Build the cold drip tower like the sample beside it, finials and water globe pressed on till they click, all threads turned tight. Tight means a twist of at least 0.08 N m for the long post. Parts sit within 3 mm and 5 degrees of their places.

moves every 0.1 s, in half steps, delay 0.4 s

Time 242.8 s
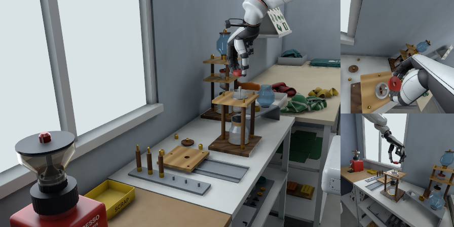C519 R569563579509600503479499598050t521530676i534601678m509602677r486560580l469560572e652476480

R502510499500508497500
hold
hold
hold
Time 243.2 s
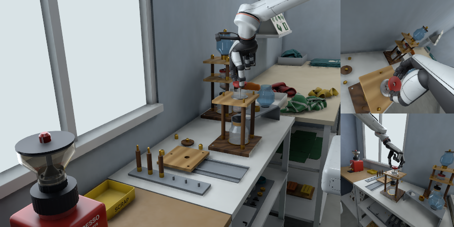C519 R569573578509600500502500600050t521529676i534601678m509602677r486560580l469560572e646477485

hold
hold
R503500500
hold
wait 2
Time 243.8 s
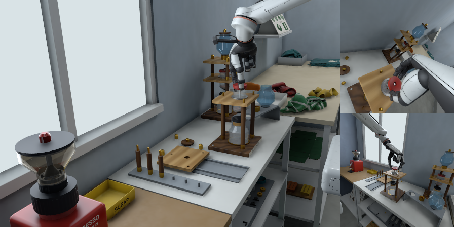C519 R569575578510599500505500600050t521529676i534601678m509602677r486560580l469560572e644477486

R500504500
R500510500
R502512499
R502510499
R502510499
R502510499
R502506499
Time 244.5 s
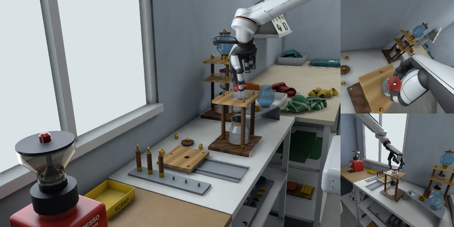C519 R569576578511599500505500600050t521529676i534601678m509602677r486560580l469560572e644477486

hold
R502502499498502501500
hold
R503500500500500500500
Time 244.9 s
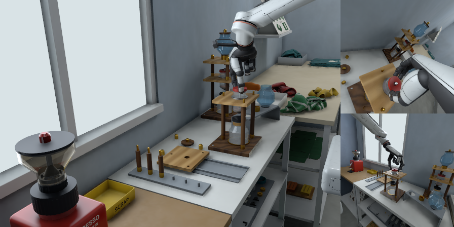C519 R569578578510599500505500600050t521529676i534601678m509602677r486560580l469560572e643477486

Rt502512498i499494499m499495498r500501499
R502502499t501504500i500498500m500498500
Rt500499500i500501500m500501500r500499500
Rt500499500i500501500r500499500
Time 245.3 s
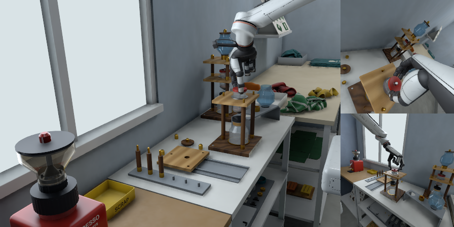C519 R569579578510599499506500600050t521529676i534601678m509602677r486560580l469560572e643477487

R503496500t500498500i500502500m500502500
R503476500t500498500i500502500m500503500
R496454495t500495500i500506500m500506500r500500502l500499502
R476448476t500493500i500509500m500509500r500499505
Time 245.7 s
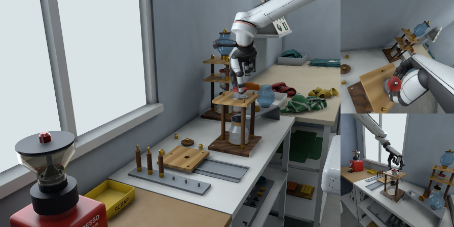C519 R569579578510599500506500600053t521528677i534602678m509603678r486560580l469560572e643477487

R452452454500500503500i500508500l501497507
R434466437r500498509l501498504
R424480431500502503500l501498507
R421498430r500499506l501499506
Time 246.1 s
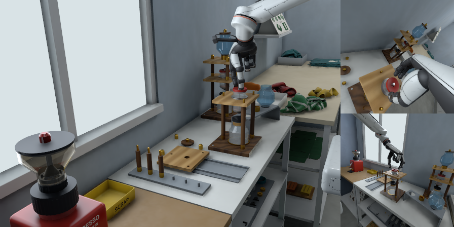C519 R568572577510600500506500600061t521524677i534607678m509608678r486560581l469559573e644477486

R421512430
R421524430498500504500r499500503
R421532430l500500501
R425534435498502504500
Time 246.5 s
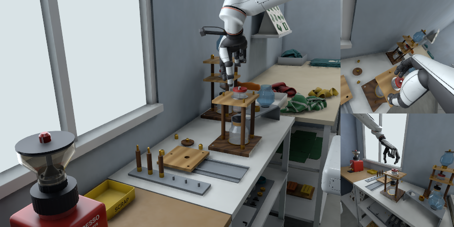C519 R553566564508600500507499600072t521520677i534613678m509613678r486557590l470556580e642477485

R425536435
R425536435498500504500
R425534435498500504500
R425536435498500504500
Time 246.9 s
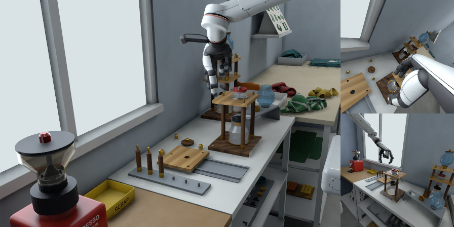C519 R536572548507600500507499600072t521520677i534613678m509613678r486557593l470556584e632479486

R424538438499500506500
R424544441499502506500
R425550442
R429556450498500504500
